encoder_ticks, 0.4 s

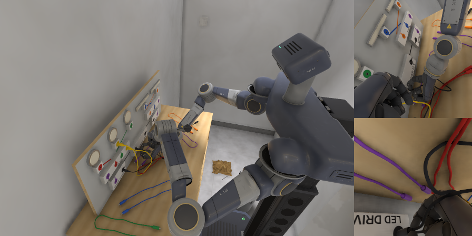R joints 30 74 -124 74 -30 -20 -17, 659 -80 76, 99 15 5, -4 57 -82, 0, tips 17 36 106, 19 53 107, 7 44 65, -10 41 58, -21 40 52. L joints 33 84 -78 95 81 -65 2, 498 23 236, 4 2 -100, -52 86 0, 11, tips 17 -29 106, 18 -66 108, 7 -43 74, -10 -40 66, -21 -39 59. Torso joints 635. Base. Camera 302 626 878, 16 -79 -59, -98 -21 2
2384,2891,633,2894,1701,1815,1851,0,17,36,106,19,53,107,7,44,65,-10,41,58,-21,40,52,2423,2999,1157,3132,2965,1307,2067,11,17,-29,106,18,-66,108,7,-43,74,-10,-40,66,-21,-39,59,635,0,0,2048

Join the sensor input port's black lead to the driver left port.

2387,2890,634,2893,1699,1807,1849,0,19,47,100,21,43,102,7,45,63,-10,42,56,-22,42,51,2422,2998,1157,3130,2965,1307,2065,11,17,-29,107,18,-66,108,7,-43,74,-10,-40,66,-21,-39,59,635,0,0,2048
